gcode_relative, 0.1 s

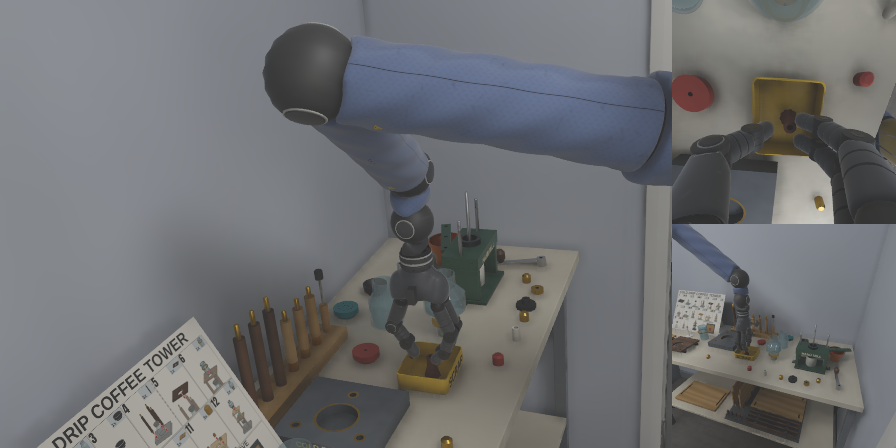R 515 -558 842, -1 0 -100, -94 34 1, 26, tips 0 -25 177, 15 24 178, -15 24 178. Base. Camera 506 687 1620, 11 -92 -37, -99 -6 -13

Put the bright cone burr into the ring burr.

G91 G1 X0.3 Y-2.2 Z20.7 A0.0 B0.0 C0.0 S29.6
